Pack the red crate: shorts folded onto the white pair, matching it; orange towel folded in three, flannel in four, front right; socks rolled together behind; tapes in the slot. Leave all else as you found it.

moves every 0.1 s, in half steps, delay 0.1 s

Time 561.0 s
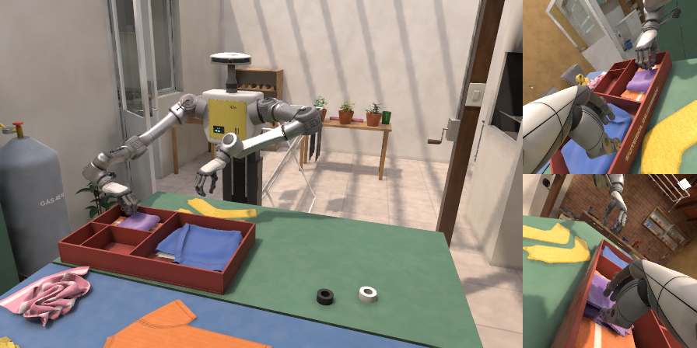C520 R357678619528595487587470460022t515532634i525570635m506570635r488570632e336634717 L443652614493600493576510565034t514474634i525424635m507424635r488423632e551579643

R495478503
R495478503502502502500t500498500
R494480501i500501500m500501500
R494484501500502502500t500499500r500501500
R496486501t500499500
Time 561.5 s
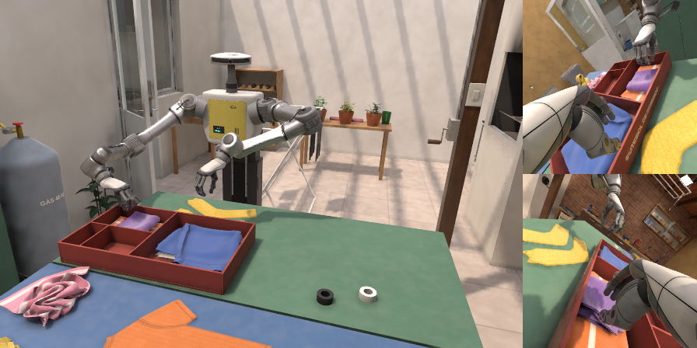C520 R355673619526596488587472459026t515529634i525572635m506572635r488572632e334632718 L443652614493600493576510565034t514474634i525424635m507424635r488423632e551579643

R498490502500500502500m500501500
R500492502
R502496502
hold
hold
R498494502500502502500i500501500
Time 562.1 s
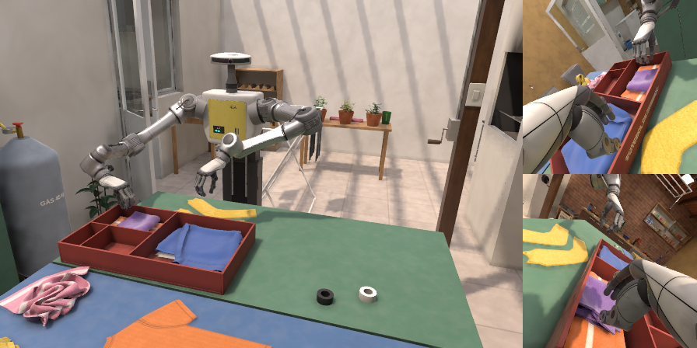C520 R355672619525596488587472459027t515529634i525572635m506573635r488573632e334631718 L443652614493600493576510565034t514474634i525424635m507424635r488423632e551579643

R497488503500504502500t500499500i500502500m500501500r500501500
R495482503500506502500
R493478504501508504500t500498500m500502500r500502500e489486504
R489472504501508506500i500501500m500501500
R487470505503510503500t500498500i500501500m500501500r500502500
